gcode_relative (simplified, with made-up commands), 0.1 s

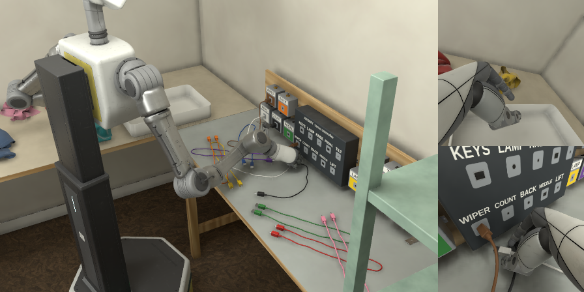R 618 -434 816, 59 25 -76, 38 -93 -1, 12, tips 15 31 134, 17 71 135, 7 47 80, -11 43 71. L 381 419 981, 84 -22 -50, -26 -97 0, 12, tips 15 -30 134, 17 -71 136, 7 -47 80, -11 -44 71. Base. Camera -676 -1547 1916, 54 67 -52, 76 -65 -4

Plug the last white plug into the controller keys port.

T1 G91 G1 X0.0 Y0.0 Z0.0 A0.0 B0.0 C0.0 S6.0
T1 M100 (thumb) 0.5 1.0 0.0
T1 M100 (index) 0.5 -1.5 0.0
